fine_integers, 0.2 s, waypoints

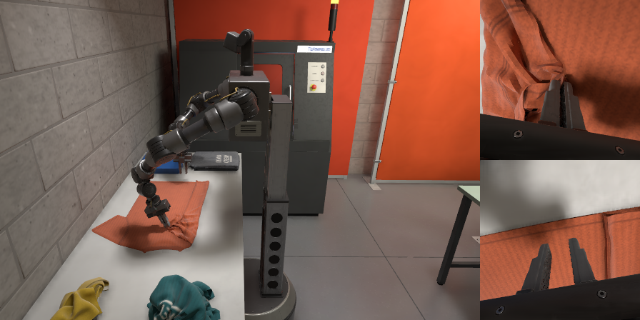R 424 -288 82, 1 0 -100, -100 2 -1, 24. L 437 210 30, -38 1 -92, 92 -1 -38, 4. Base. Camera 108 1546 934, -2 -92 -39, -100 2 1
42411,-28802,8230,-21965,22350,-43,2427,43711,20961,2961,-20160,-19885,3872,351,0,0,0

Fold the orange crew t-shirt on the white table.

42415,-28829,8202,-21965,22350,-42,2427,43816,20873,2891,-20217,-19907,3805,86,21,1,2
